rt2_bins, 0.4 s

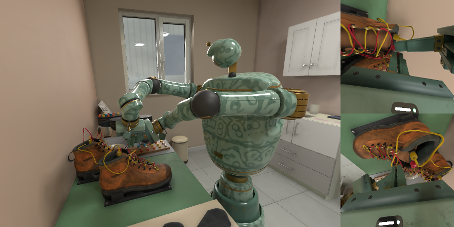R 554 -137 1000, -4 -41 -91, 98 -20 5, 4. L 544 -167 998, 90 -18 -39, 38 -9 92, 4. Base. Camera 710 511 1280, -47 -85 -22, -87 49 -3

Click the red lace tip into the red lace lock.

0 128 128 128 128 128 128 223 128 128 128 128 128 128 255 128 128 128
